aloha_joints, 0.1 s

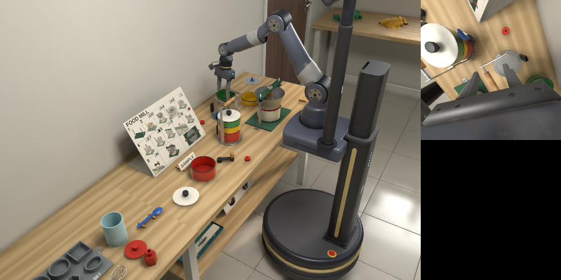R joints -2 43 75 11 61 -83, 577 55 212, 2 17 -99, 98 -18 -1, 54. Torso joints 571. Base. Camera -469 1530 1182, 50 -64 -59, -81 -58 -5
[-0.032, 0.748, 1.300, 0.195, 1.069, -1.446, 0.50, 0.571, 0.000, 0.000, 0.000]

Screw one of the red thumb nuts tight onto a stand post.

[-0.121, 0.895, 1.060, 0.115, 1.180, -1.561, 0.50, 0.571, 0.000, 0.000, 0.000]
